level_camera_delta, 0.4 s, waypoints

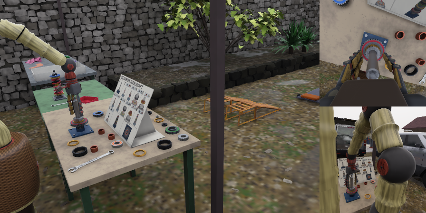R -530 541 1456, -1 100 0, 75 0 -66, 69. Base. Camera 670, -3 35 94, 100 7 0

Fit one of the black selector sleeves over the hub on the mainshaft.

R501381499497504502500
